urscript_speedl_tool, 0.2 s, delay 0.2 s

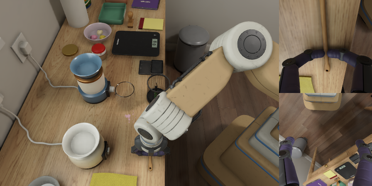R 470 331 515, 0 100 0, -76 0 -65, 126, tips 0 -74 146, 0 74 147. L 24 642 202, 0 100 0, 100 0 -3, 3, tips 0 11 128, 0 -9 129. Camera 639, -1 82 57, 100 1 0

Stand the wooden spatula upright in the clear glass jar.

speedl(in_tool([0.000, 0.000, 0.000, 0.00, 0.00, 0.00]), a=5) # right
rq_move(0) # right
set_thumb([0.000, 0.000, 0.000]) # right
set_index([0.000, 0.000, 0.000]) # right
speedl(in_tool([-0.001, -0.004, -0.082, 0.00, -0.04, 0.00]), a=5) # left
rq_move(255) # left
set_thumb([0.000, 0.000, 0.000]) # left
set_index([0.000, 0.006, 0.001]) # left
